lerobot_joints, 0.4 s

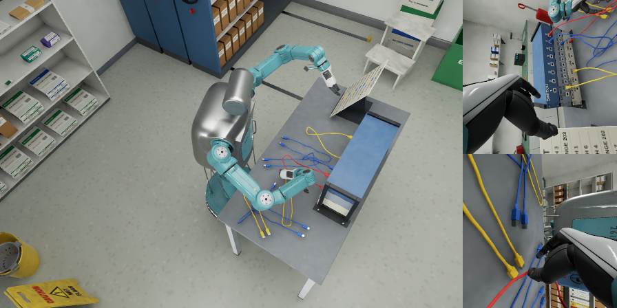R joints 70 28 -81 82 116 -92 -152, 381 -66 855, -11 59 -80, -98 -18 0, 14, tips 15 26 124, 15 68 125, 7 43 74. L joints 92 66 -51 107 84 -76 -33, 539 326 1181, 50 27 -82, -48 88 0, 46, tips 15 -5 124, 15 -88 126, 6 -44 74. Torso joints 295. Base. Camera 483 -956 2526, -23 47 -85, 95 30 -9
{"right_j1.pos": 70.0, "right_j2.pos": 27.7, "right_j3.pos": -80.6, "right_j4.pos": 81.9, "right_j5.pos": 116.0, "right_j6.pos": -91.7, "right_j7.pos": -152.4, "right_grip.pos": 15, "right_thumb_x.pos": 15.2, "right_thumb_y.pos": 26.5, "right_thumb_z.pos": 124.3, "right_index_x.pos": 15.3, "right_index_y.pos": 67.8, "right_index_z.pos": 125.2, "right_middle_x.pos": 6.6, "right_middle_y.pos": 43.4, "right_middle_z.pos": 74.1, "left_j1.pos": 91.5, "left_j2.pos": 65.9, "left_j3.pos": -50.6, "left_j4.pos": 107.2, "left_j5.pos": 84.0, "left_j6.pos": -75.9, "left_j7.pos": -32.9, "left_grip.pos": 48, "left_thumb_x.pos": 15.4, "left_thumb_y.pos": -5.0, "left_thumb_z.pos": 124.5, "left_index_x.pos": 14.9, "left_index_y.pos": -88.4, "left_index_z.pos": 125.7, "left_middle_x.pos": 6.4, "left_middle_y.pos": -43.5, "left_middle_z.pos": 74.2, "t1.pos": 294.8, "forward.pos": 0.0, "left.pos": 0.0, "turn_left.pos": 0.0}

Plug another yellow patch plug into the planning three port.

{"right_j1.pos": 69.3, "right_j2.pos": 28.2, "right_j3.pos": -80.4, "right_j4.pos": 80.7, "right_j5.pos": 116.1, "right_j6.pos": -92.2, "right_j7.pos": -154.3, "right_grip.pos": 15, "right_thumb_x.pos": 15.8, "right_thumb_y.pos": 26.3, "right_thumb_z.pos": 124.3, "right_index_x.pos": 15.2, "right_index_y.pos": 67.3, "right_index_z.pos": 124.9, "right_middle_x.pos": 6.5, "right_middle_y.pos": 43.5, "right_middle_z.pos": 74.3, "left_j1.pos": 91.6, "left_j2.pos": 65.8, "left_j3.pos": -50.7, "left_j4.pos": 107.2, "left_j5.pos": 84.0, "left_j6.pos": -75.9, "left_j7.pos": -32.8, "left_grip.pos": 48, "left_thumb_x.pos": 15.4, "left_thumb_y.pos": -5.0, "left_thumb_z.pos": 124.4, "left_index_x.pos": 15.3, "left_index_y.pos": -87.8, "left_index_z.pos": 125.8, "left_middle_x.pos": 6.4, "left_middle_y.pos": -43.5, "left_middle_z.pos": 74.3, "t1.pos": 294.8, "forward.pos": 0.0, "left.pos": 0.0, "turn_left.pos": 0.0}
